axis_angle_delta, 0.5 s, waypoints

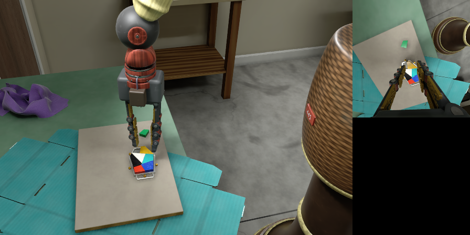R 612 82 64, 1 1 -100, -100 9 0, 35. Camera 516 671 584, 3 -79 -61, -100 -4 0

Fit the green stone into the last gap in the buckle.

position: 1.2 -7.7 -0.6; rotation: -0.01 0.02 -1.00 13.7; gripper: 3.3
